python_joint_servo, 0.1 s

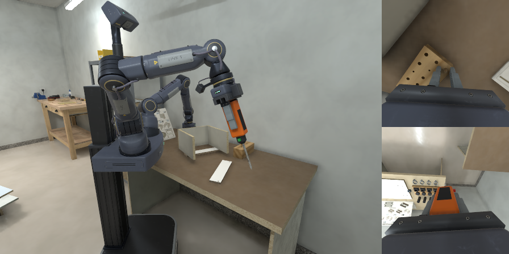R joints 72 30 82 74 -63 82 32, 492 -504 443, 31 -21 -93, 54 84 -1, 42. L joints 30 51 -39 88 32 34 -10, 334 566 45, 0 0 -100, -92 40 0, 22. Torso joints 583. Base. Camera 352 -1079 597, 0 96 -27, 100 0 -1
right.servo_j([1.254, 0.527, 1.435, 1.287, -1.102, 1.432, 0.558])
right.gripper.move(0.042)
left.servo_j([0.519, 0.896, -0.672, 1.543, 0.555, 0.592, -0.172])
left.gripper.move(0.022)
torso.move(0.583)
base.move(0.000, 0.000, 0.000)

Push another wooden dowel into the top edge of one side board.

right.servo_j([1.255, 0.526, 1.437, 1.287, -1.102, 1.433, 0.558])
right.gripper.move(0.032)
left.servo_j([0.520, 0.898, -0.672, 1.542, 0.555, 0.591, -0.172])
left.gripper.move(0.000)
